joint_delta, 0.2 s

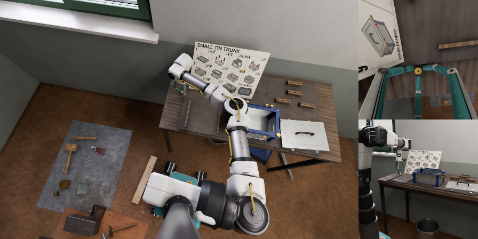R joints 81 -8 -97 58 84 -80 -81, 624 169 16, 0 0 -100, -85 52 0, 28, tips 0 -20 200, 18 11 199, -18 10 199. Torso joints 403. Base. Camera 44 15 1052, 34 11 -93, 29 -96 0

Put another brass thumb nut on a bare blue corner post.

R498496497493498500498501t500499500i500500500m500500500
